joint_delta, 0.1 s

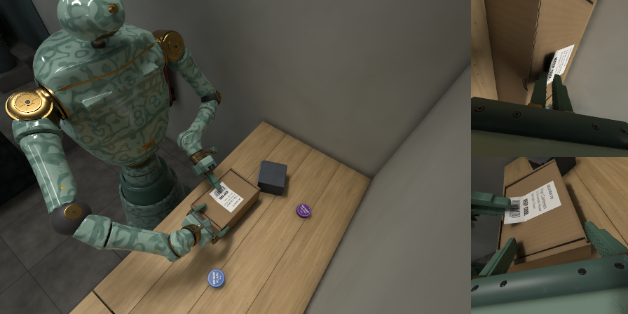R joints 74 25 -107 62 -33 49 -106, 521 -33 83, -3 85 -52, 98 -7 -17, 110. L joints 22 28 -63 117 -1 -78 2, 447 67 98, 84 -17 -52, 53 -1 85, 11. Torso joints 364. Base. Camera 809 -326 977, -36 50 -79, 78 62 4

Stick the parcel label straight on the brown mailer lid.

R498500498503495486498499 L495502501508504493499501 B500500500
